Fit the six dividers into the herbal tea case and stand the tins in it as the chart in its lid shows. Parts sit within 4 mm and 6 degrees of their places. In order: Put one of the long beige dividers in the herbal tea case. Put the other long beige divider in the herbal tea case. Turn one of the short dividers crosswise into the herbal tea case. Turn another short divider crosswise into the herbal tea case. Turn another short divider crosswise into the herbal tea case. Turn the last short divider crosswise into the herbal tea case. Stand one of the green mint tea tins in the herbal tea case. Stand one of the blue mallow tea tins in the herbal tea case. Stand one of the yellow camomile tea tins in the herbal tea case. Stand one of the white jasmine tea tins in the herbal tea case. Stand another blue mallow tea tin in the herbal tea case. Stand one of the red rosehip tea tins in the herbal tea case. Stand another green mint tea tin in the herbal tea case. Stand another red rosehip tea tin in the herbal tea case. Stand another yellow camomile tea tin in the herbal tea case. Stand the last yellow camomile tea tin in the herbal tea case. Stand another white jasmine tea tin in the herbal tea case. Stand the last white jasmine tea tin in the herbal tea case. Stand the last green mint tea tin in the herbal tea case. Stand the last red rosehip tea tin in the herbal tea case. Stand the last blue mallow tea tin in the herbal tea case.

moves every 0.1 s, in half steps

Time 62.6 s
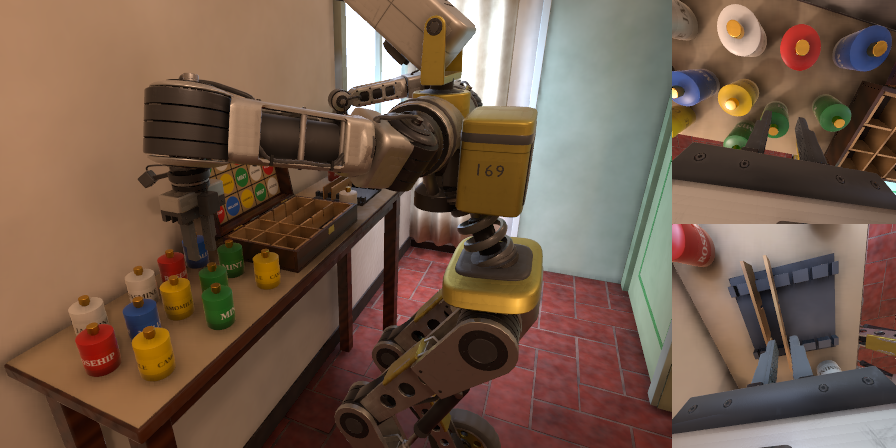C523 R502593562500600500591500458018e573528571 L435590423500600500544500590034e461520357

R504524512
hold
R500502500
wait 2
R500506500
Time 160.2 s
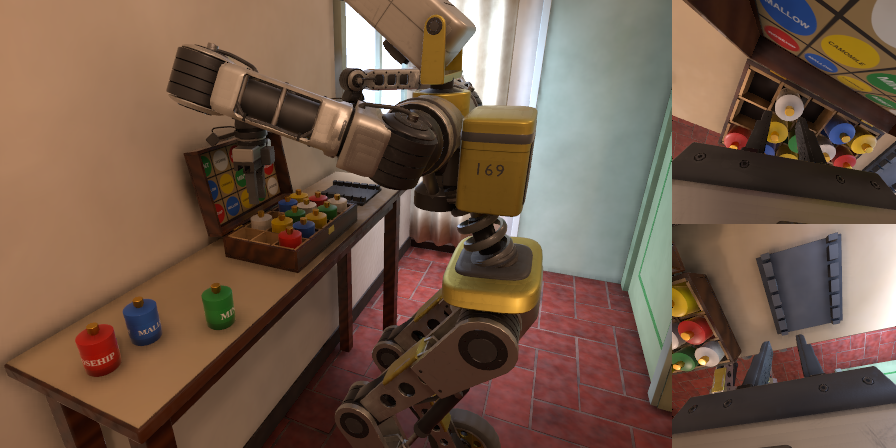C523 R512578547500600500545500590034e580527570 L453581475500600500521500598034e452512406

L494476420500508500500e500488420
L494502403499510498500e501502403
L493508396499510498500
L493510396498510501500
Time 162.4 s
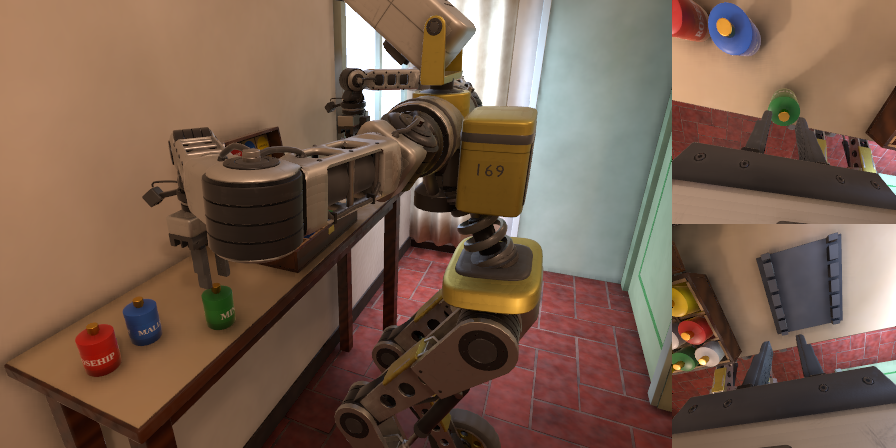C523 R512578547500600500545500590034e580527570 L447591399500600500544500590034e480535335

L498524501
L500520500
L500512500
L500504500
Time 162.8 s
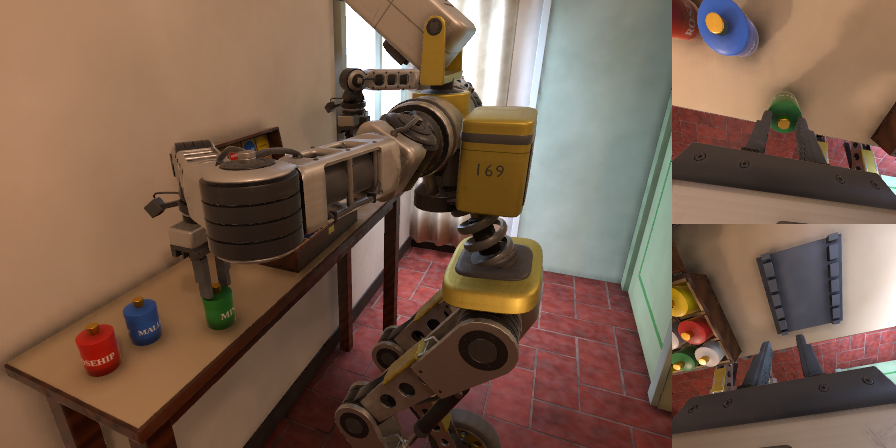C523 R512578547500600500545500590034e580527570 L447595399500600500544500590034e480535335

hold
hold
L500500500500500500466
hold
hold
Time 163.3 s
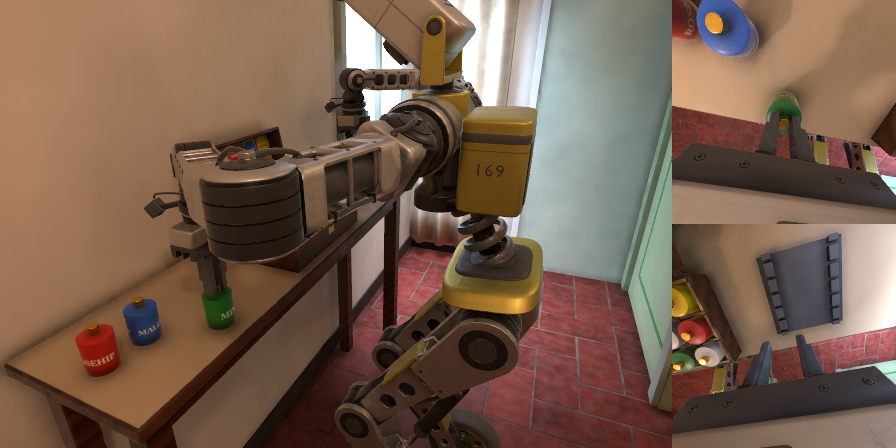C523 R512578547500600500545500590034e580527570 L447595399500600500544500590015e480535335

hold
L499492507
L500478518
L499468543
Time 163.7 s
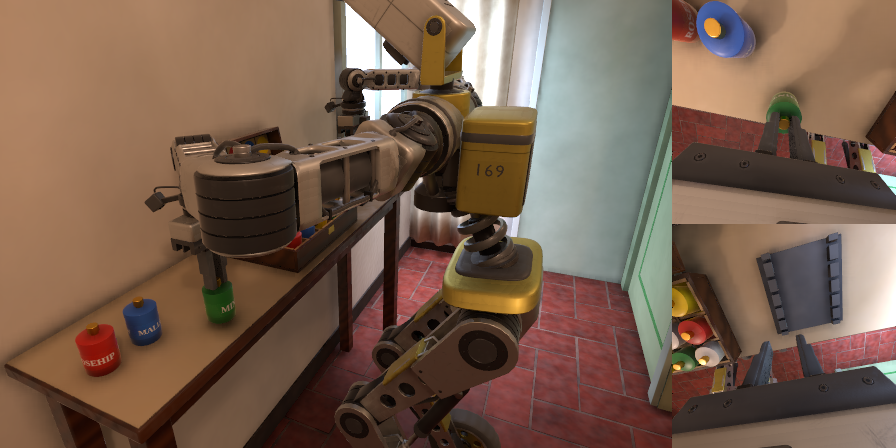C523 R512578547500600500545500590034e580527570 L447592402500600500544500590015e479534336

L499466570
L500468589
L501472600e435442580
L500474603
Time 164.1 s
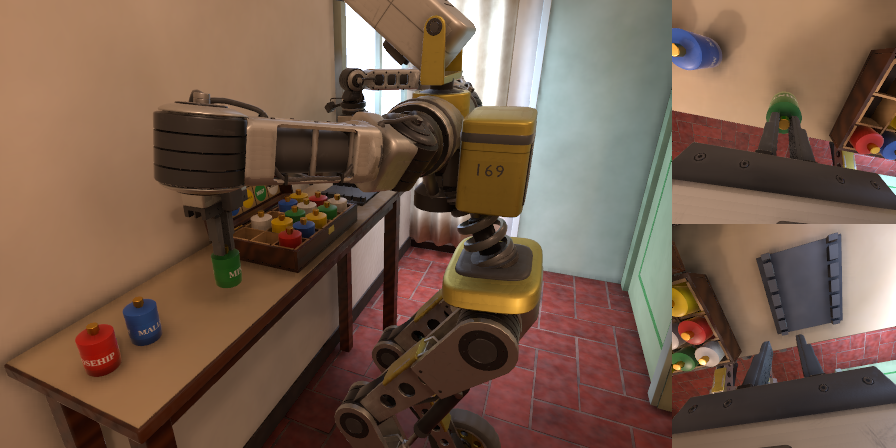C523 R512578547500600500545500590034e580527570 L447586421500600499544501590015e466524349

L500476603
L500478603
L500478603
L500478603e470470597
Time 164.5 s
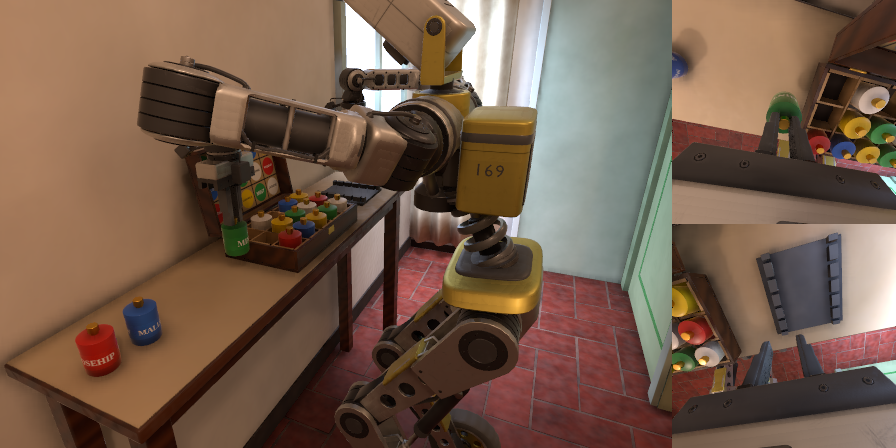C523 R512578547500600500545500590034e580527570 L447581443500600499544500590015e455516370

L500478603e479472600
L501480600e486480597
L499486592e490490588
L500500567e495498565
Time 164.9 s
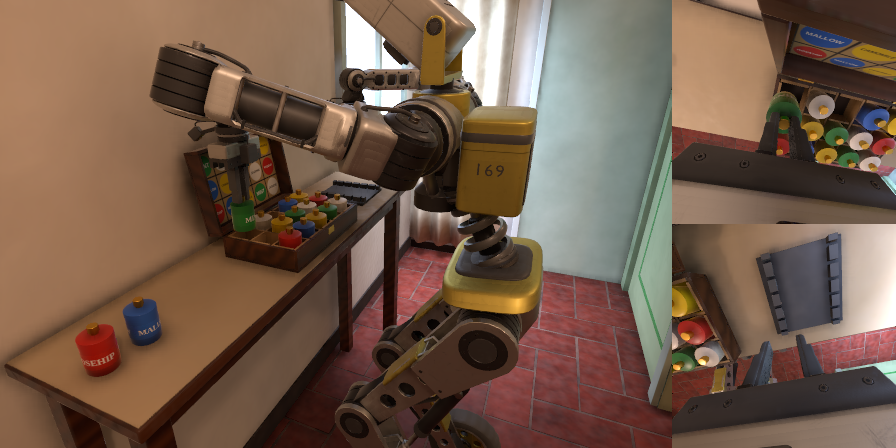C523 R512578547500600500545500590034e580527570 L447577464500600500544500590015e452511391

L501516533
L499522507
L499516498
hold
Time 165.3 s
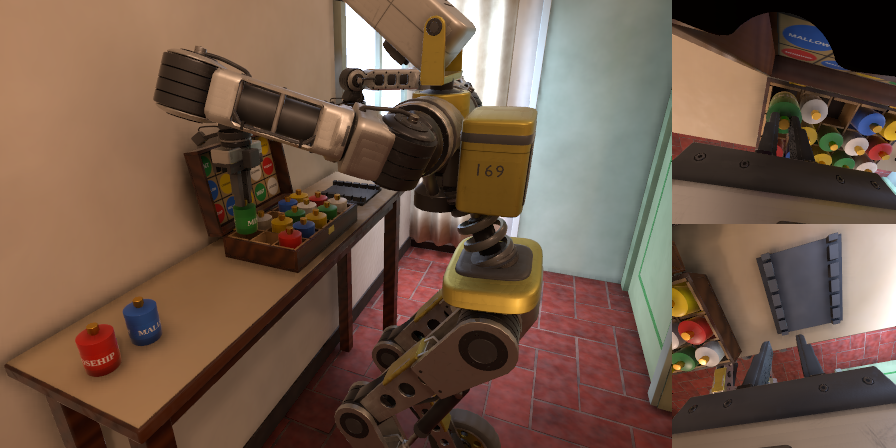C523 R512578547500600500545500590034e580527570 L447581466500600500544500590015e451513395

hold
hold
L498502501
L497506499
L499508498
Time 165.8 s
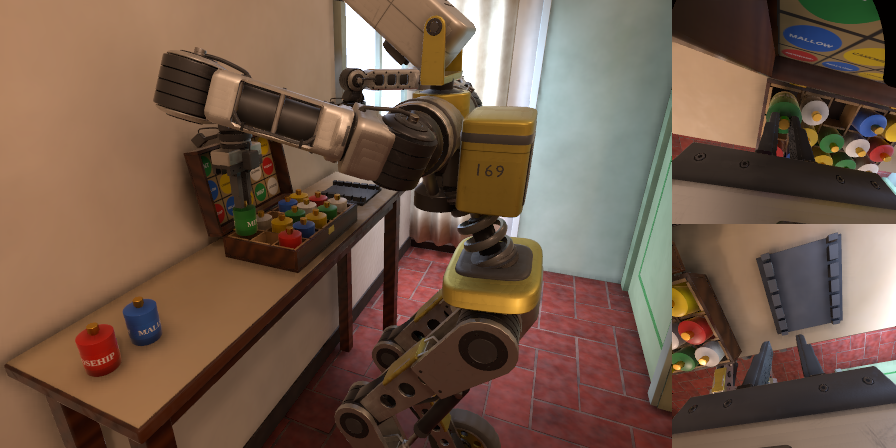C523 R512578547500600500545500590034e580527570 L447582466500600500544500590015e451513395

L499510498
L500512500
L500512500
L502510499
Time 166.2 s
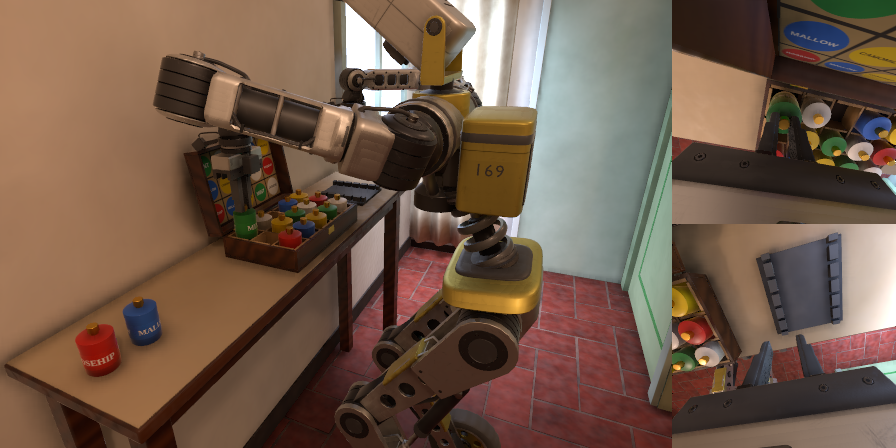C523 R512578547500600500545500590034e580527570 L447584466500600500544500590015e451514395

L500510500
L500512500
L500512500
L500512500
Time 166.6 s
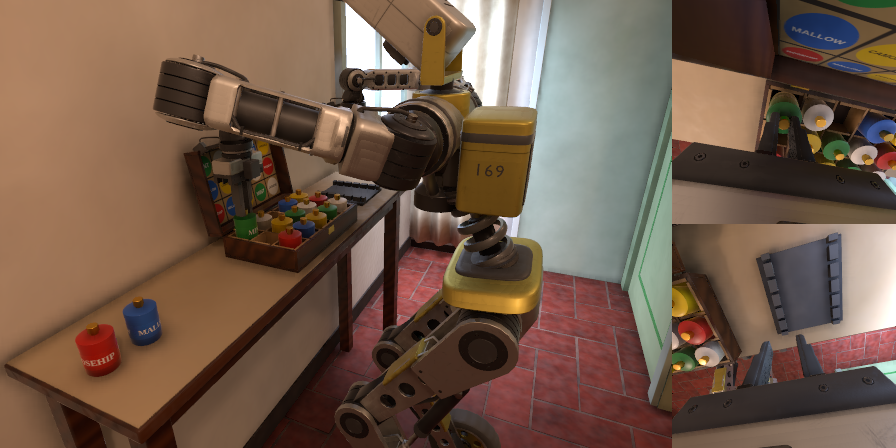C523 R512578547500600500545500590034e580527570 L447587466500600500544500590015e450516396

L500510500
L500510500
L500512500
L500512500
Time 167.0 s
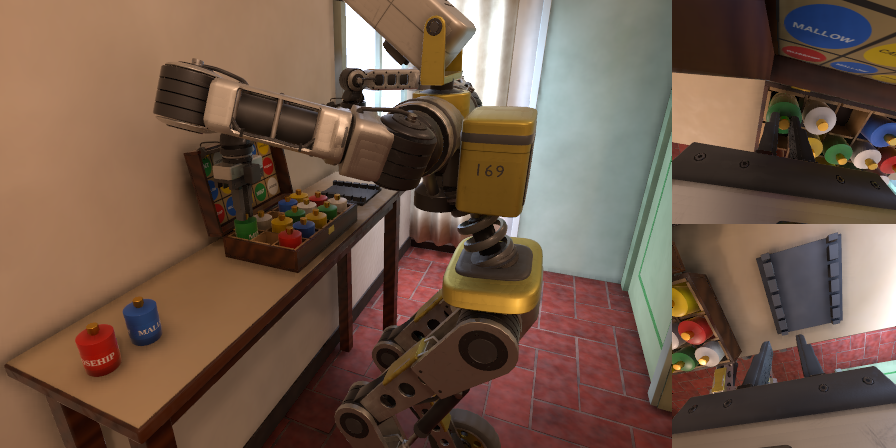C523 R512578547500600500545500590034e580527570 L447589466500600500544500590015e450517396

L500512500
L500510500
L500510500
L500510500
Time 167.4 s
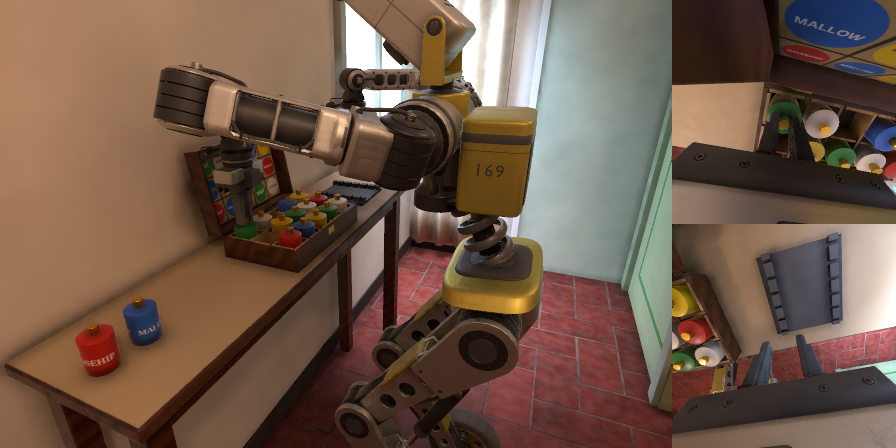C523 R512578547500600500545500590034e580527570 L447592466500600500544500590015e449518396

L500512500
L500510500
hold
hold
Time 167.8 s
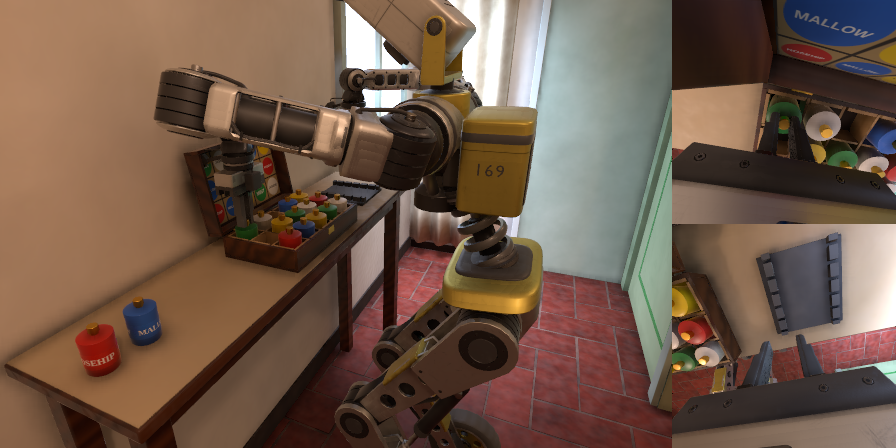C523 R512578547500600500545500590034e580527570 L447593466500600500544500590015e449519396

L500502500500500500519
hold
hold
hold
L499488498
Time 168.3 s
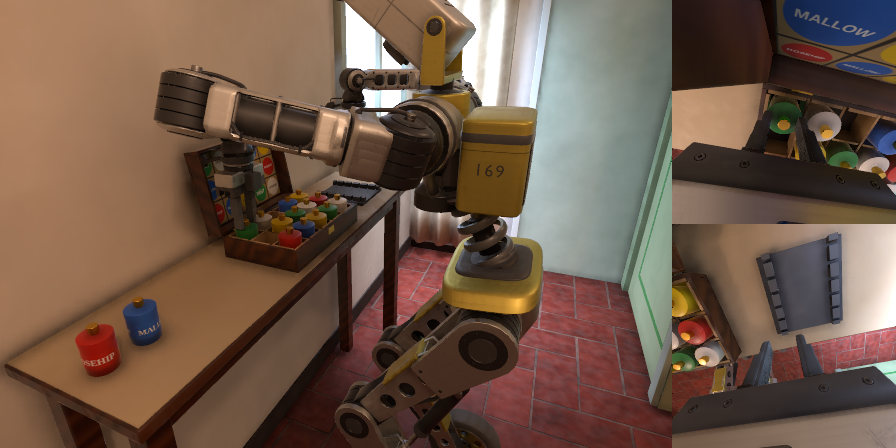C523 R512578547500600500545500590034e580527570 L447593466500600500544500590034e449519396

L499466498
L494444487500498500500
L485428465500494500500e513466458
L475434436500490500500e516470434
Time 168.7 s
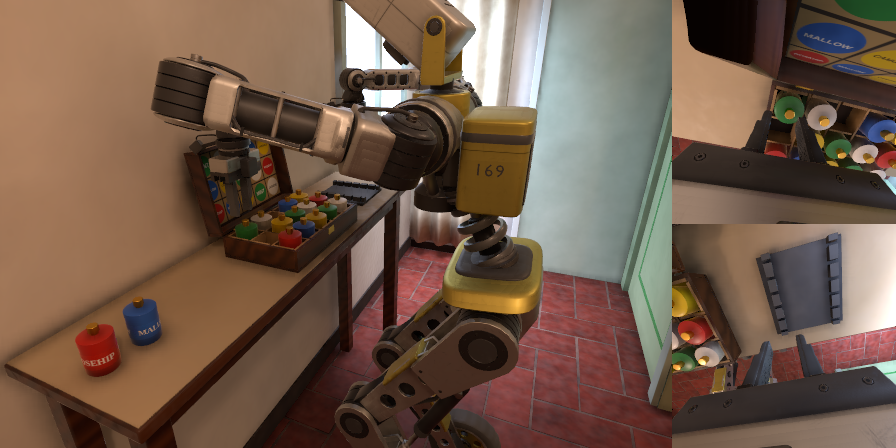C523 R512578547500600500545500590034e580527570 L445583462500600500543500590034e451514392

L467456416500486500500e517486418
L462482403499484498500e518504411
L459500400499484498500e521514411
L458508398500484500500
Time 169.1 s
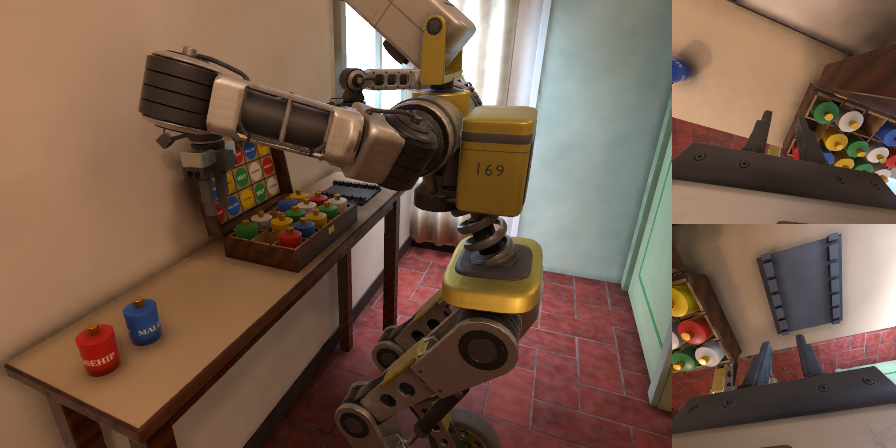C523 R512578547500600500545500590034e580527570 L437577443500600500532500595034e455514373

L460512397498484501500
L459512400498484501500
L459514400500484500500
L458514398500484500500e533524441
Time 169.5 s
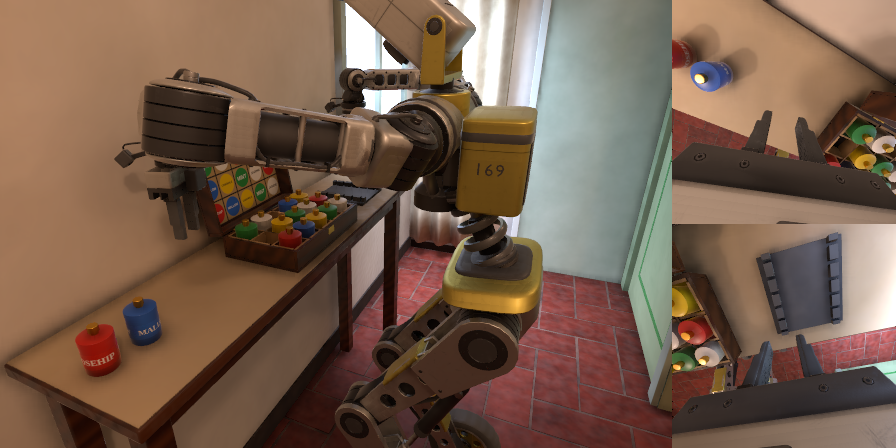C523 R512578547500600500545500590034e580527570 L429580421500600500521500598034e461520356

L458514398498484501500
L459512400498484501500
L461514399500484500500
L461514399500484500500
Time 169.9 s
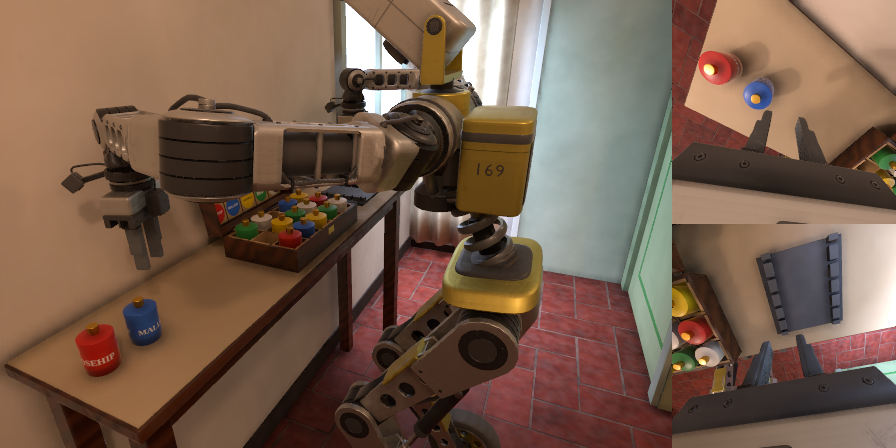C523 R512578547500600500545500590034e580527570 L420582399500600501509499600034e469526346

L459514400498482501500
L461516403498484501500
L463518409500486500500
L471520429500488500500
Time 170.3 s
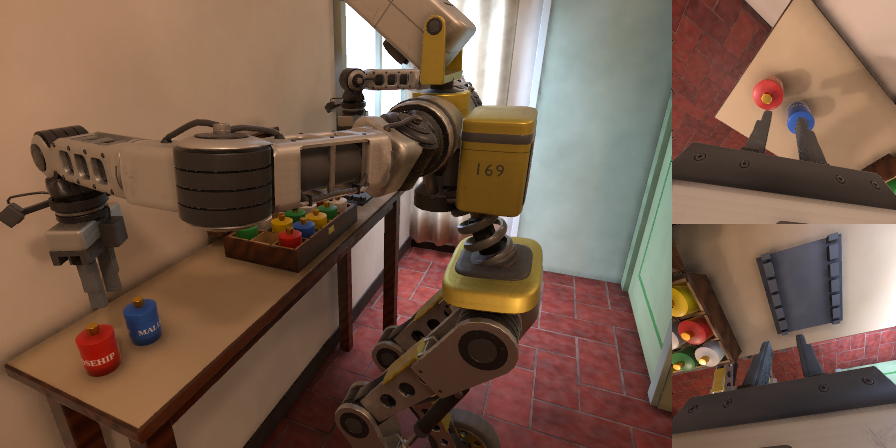C523 R512578547500600500545500590034e580527570 L412586380500600500499500600034e473530341

L483524462
L493522486498498501500
hold
hold
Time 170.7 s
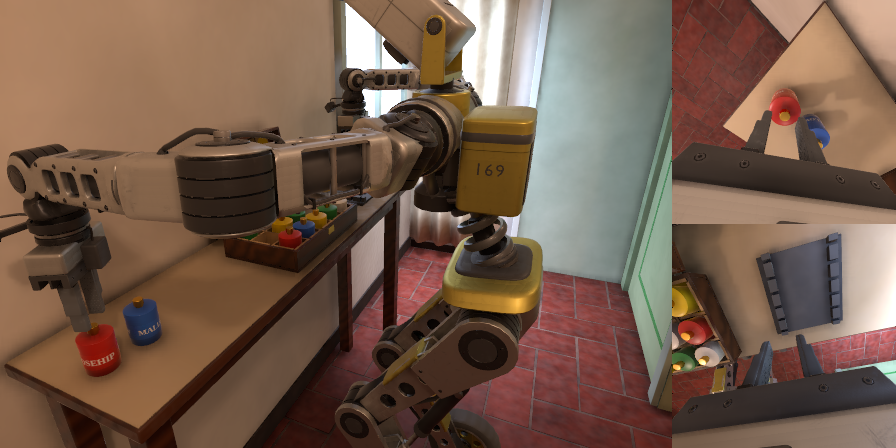C523 R512578547500600500545500590034e580527570 L409590373500600500494500600034e473532340

L501500502
hold
L500504500
L498514501e497492504
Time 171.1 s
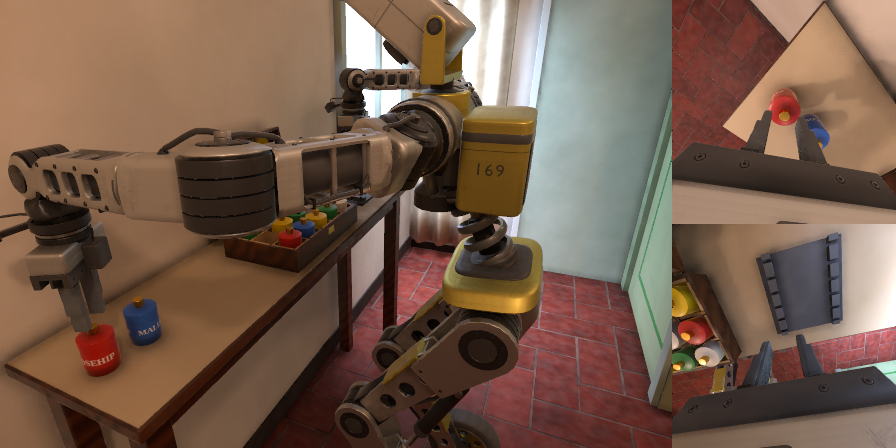C523 R512578547500600500545500590034e580527570 L409590373500600500494500600034e473532340

L498522501e496492504
L496522502e496498504
L498518501e496506502
L498508501e498504501
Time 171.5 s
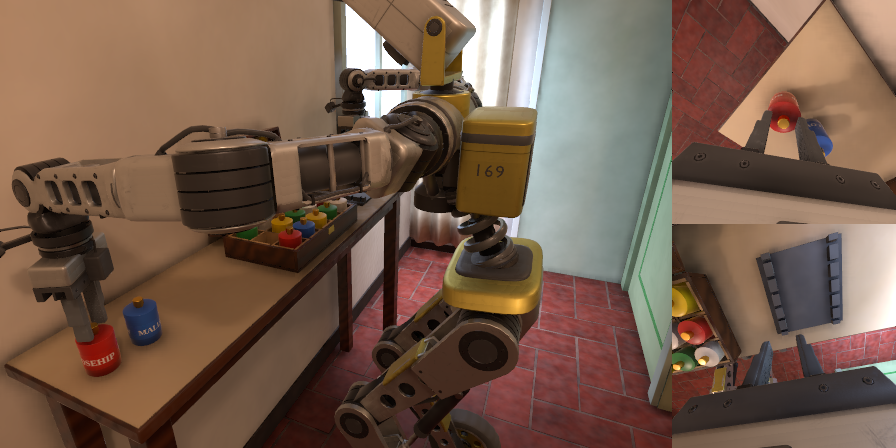C523 R512578547500600500545500590034e580527570 L409595373500600500494500600034e473531341

hold
L500500500
hold
L500500500500500500466
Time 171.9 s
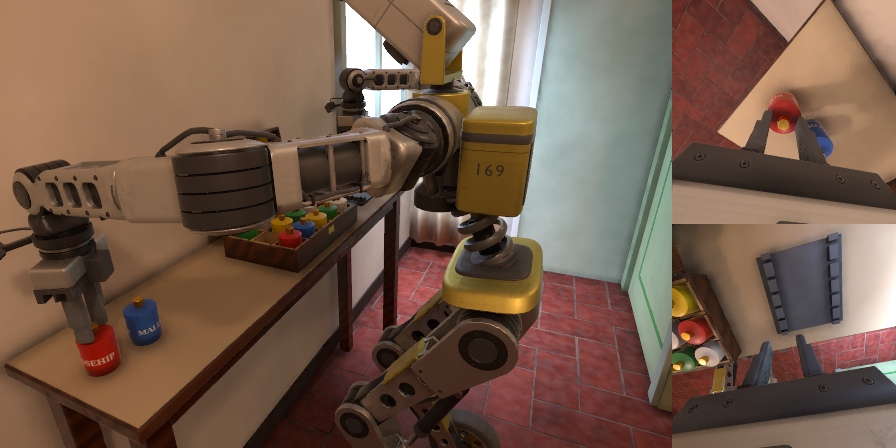C523 R512578547500600500545500590034e580527570 L409595373500600500494500600033e473531341

hold
hold
hold
L500488500
L501466502
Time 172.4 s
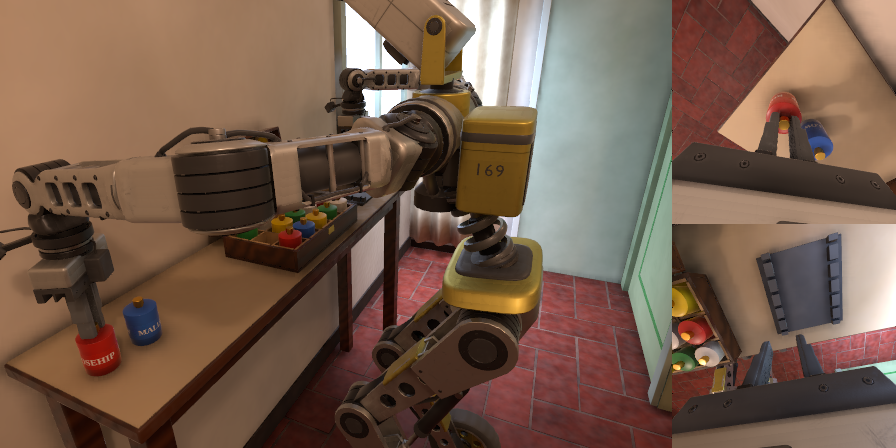C523 R512578547500600500545500590034e580527570 L409594373500600500494500600015e473531341

L504440507
L508418521
L517410538500502500500
L527416563500504500500
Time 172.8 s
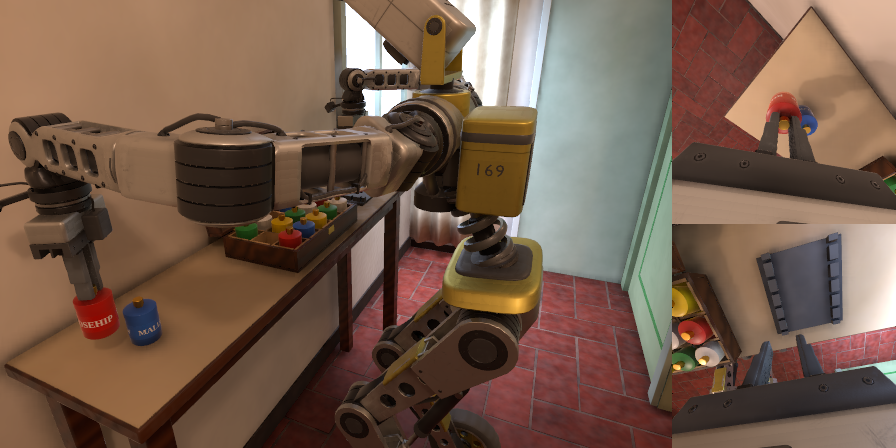C523 R512578547500600500545500590034e580527570 L411578377500600500495500600015e473528341

L534436581500506500500
L540458594499506498500e481468525
L543476599499506498500e480468528
L545488603500508500500e475472535
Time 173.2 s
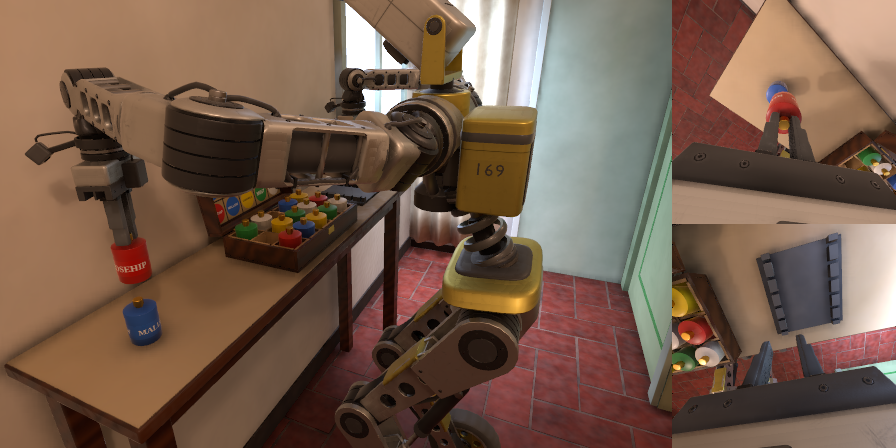C523 R512578547500600500545500590034e580527570 L419568397500600499499501600015e469522346

L546496605502508499500e474474538
L546498605502506499500e471472546
L544496606502506499500e469472554
L544496606502506499500e470470560
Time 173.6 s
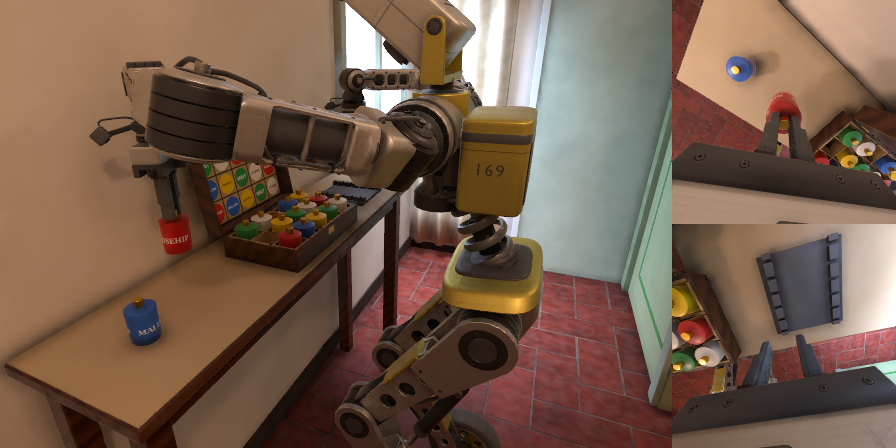C523 R512578547500600500545500590034e580527570 L428567419500600499504501600015e463516356

L546498605502508499500e470470569
L545498603500508500500e472472574
L545496603500506500500e475472580
L543496604502506499500e479476584
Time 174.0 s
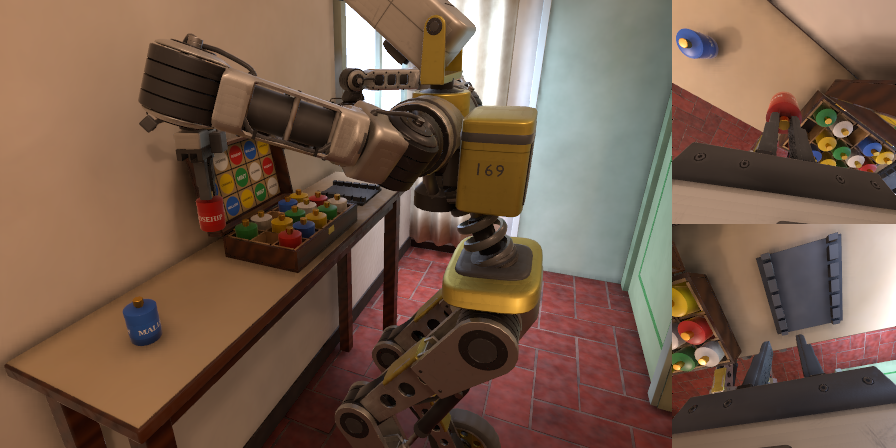C523 R512578547500600500545500590034e580527570 L438567441500600499509501600015e457510372

L544496606502506499500e484478589
L543498604501508502500e488482593
L546496605501508502500e495484597
L545498603500506500500e500490598
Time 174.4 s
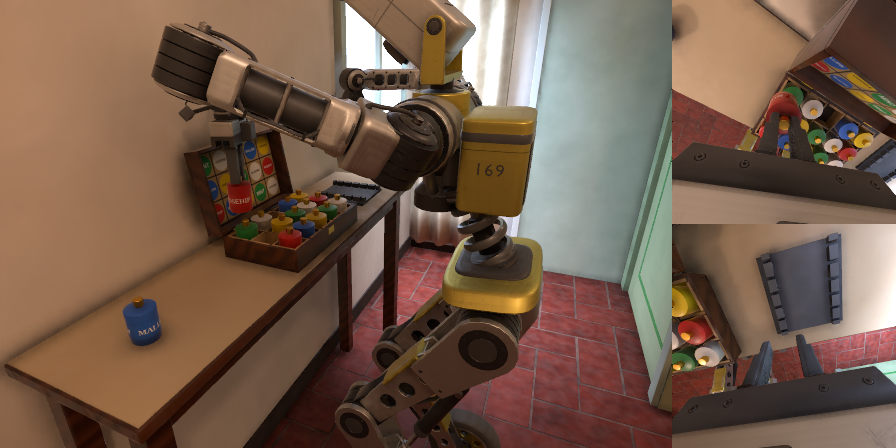C523 R512578547500600500545500590034e580527570 L446566461500600500514500599015e454506393

L545504603502506499500e505494600
L545514603502506499500
L539530592502506499500
L530552574500506500500
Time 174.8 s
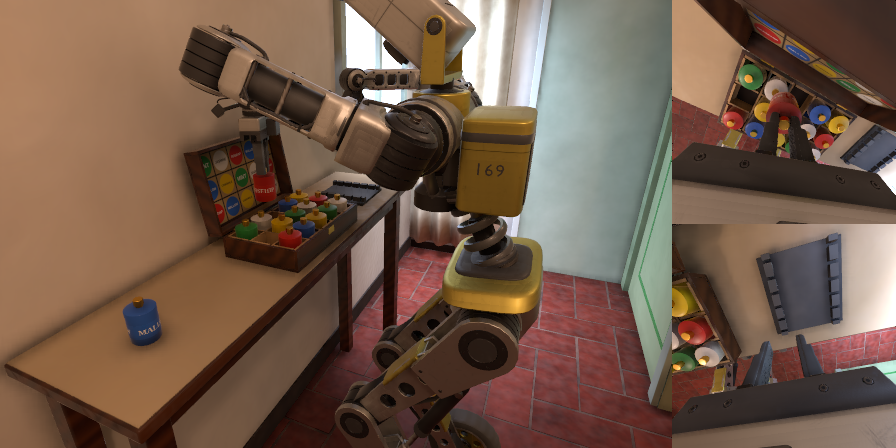C523 R512578547500600500545500590034e580527570 L457569486501600500519500598015e456506414

L519560547
L508552521
L502534504
L499518498
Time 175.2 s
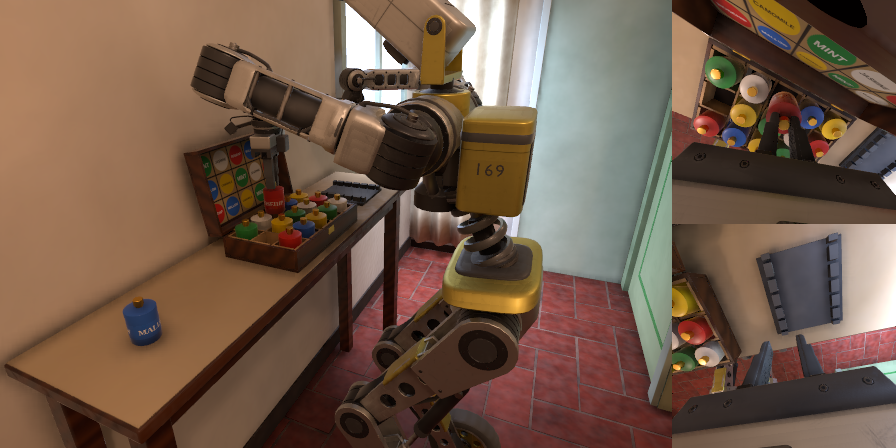C523 R512578547500600500545500590034e580527570 L460580492500600500520500598015e456512421

L499506498
hold
L500500500
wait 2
L498504501
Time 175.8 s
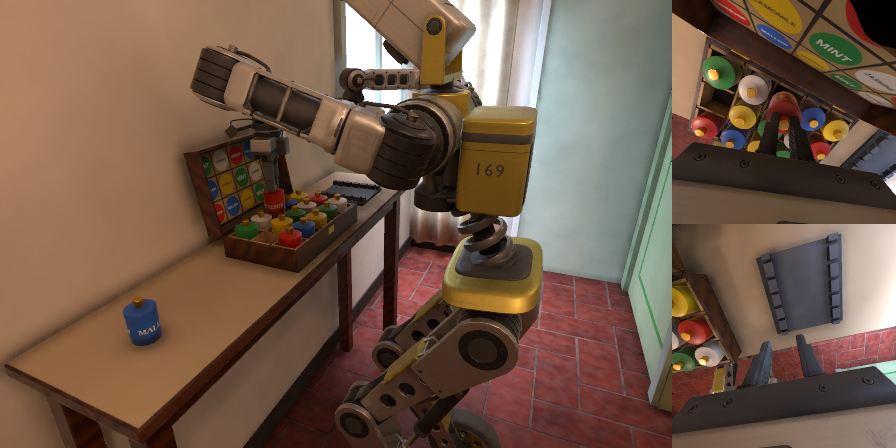C523 R512578547500600500545500590034e580527570 L460581492500600500520500598015e456512421

L499508503
L499514503
L500520500
L500522500
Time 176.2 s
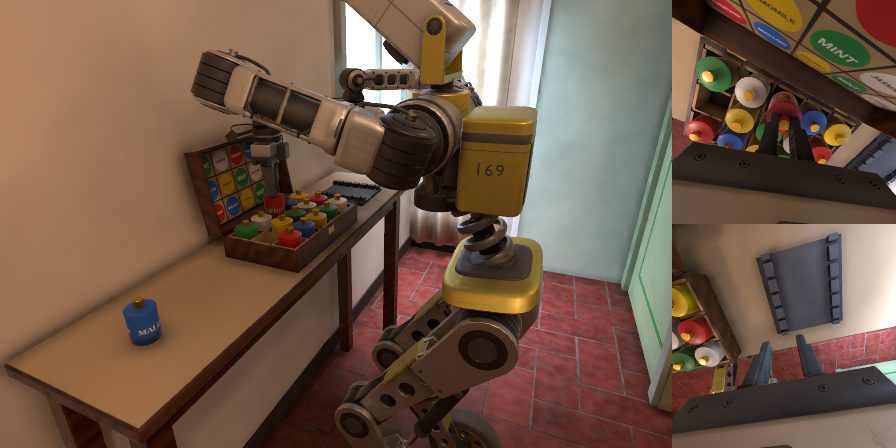C523 R512578547500600500545500590034e580527570 L460585492500600499520500598015e455514422

L500522500
L500520500
L500520500
L500520500
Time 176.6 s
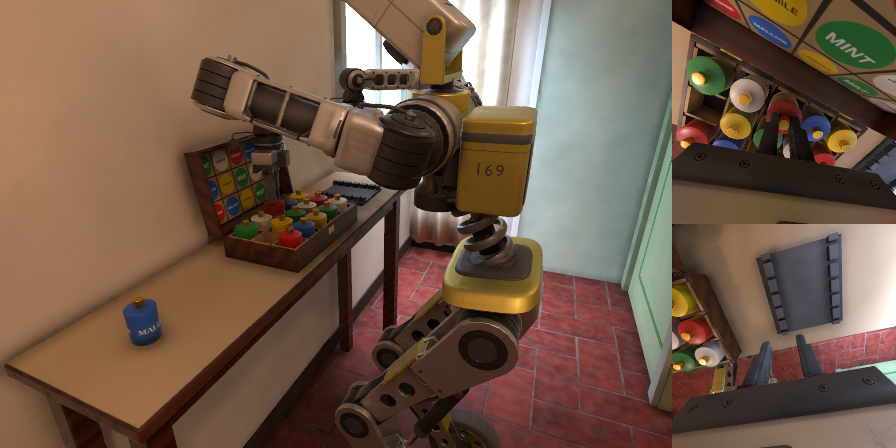C523 R512578547500600500545500590034e580527570 L460589492500600500520500598015e455516422

L500520500e499506503
L500520500e501502502
L500516500
L500510500
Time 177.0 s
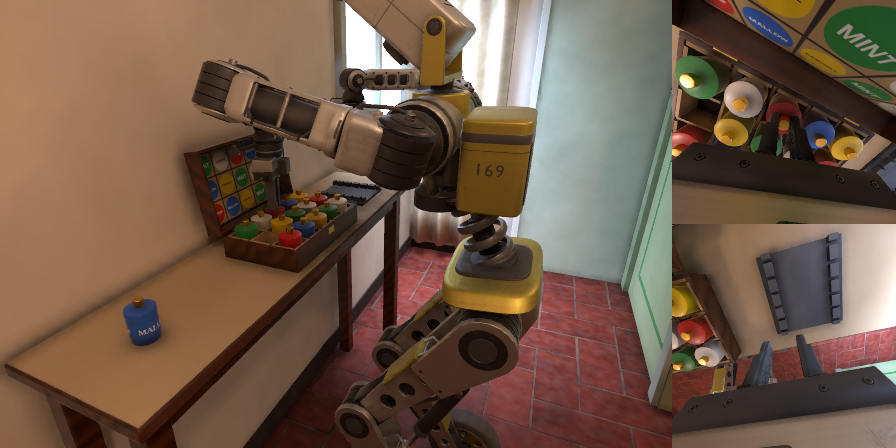C523 R512578547500600500545500590034e580527570 L459593492500600500520500598015e455517423

hold
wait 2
L500502500500500500519
hold
hold
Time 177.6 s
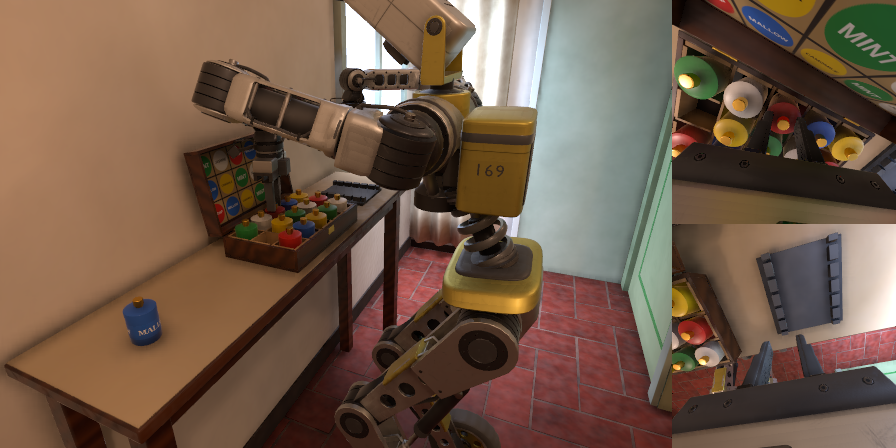C523 R512578547500600500545500590034e580527570 L459593492500600500520500598034e455518423

hold
L500486500
L500464500
L493450481
